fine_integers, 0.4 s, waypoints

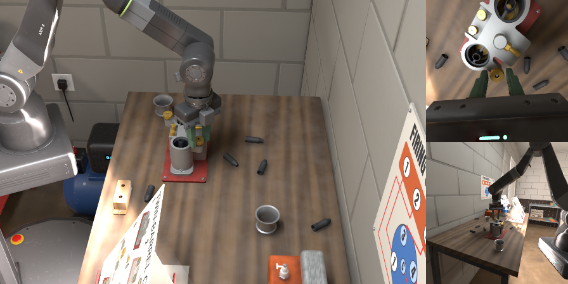R 471 -279 109, 0 0 -100, 96 28 0, 33. Base. Camera 116 -1260 1028, 28 69 -67, 93 -37 0
47094,-27871,10920,-18828,-25146,-22,3256,0,0,0

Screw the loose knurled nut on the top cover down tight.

47056,-27832,10891,-5908,-30828,-38,3256,61,25,-1
